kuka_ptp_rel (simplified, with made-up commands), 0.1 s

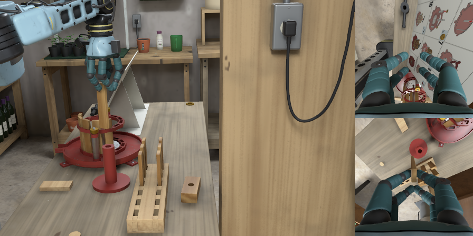R joints 105 73 -90 123 101 -100 1, 388 -278 320, 1 -1 -100, 65 76 0, 4, tips 19 -10 131, 19 10 131, -19 5 130, -19 -5 130. L joints 117 88 -119 128 90 -88 -141, 362 338 231, 0 0 -100, 100 -1 0, 21, tips 18 19 131, 19 -18 131, -19 -19 131, -19 19 131. Torso joints 748. Base. Camera 387 -1365 596, 16 93 -33, 98 -18 -3

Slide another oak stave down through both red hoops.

R: PTP_REL {A1 0.27, A2 -2.78, A3 0.28, A4 2.21, A5 1.04, A6 0.76, A7 -1.49}
R: GRIP(0.0)
L: GRIP(21.8)
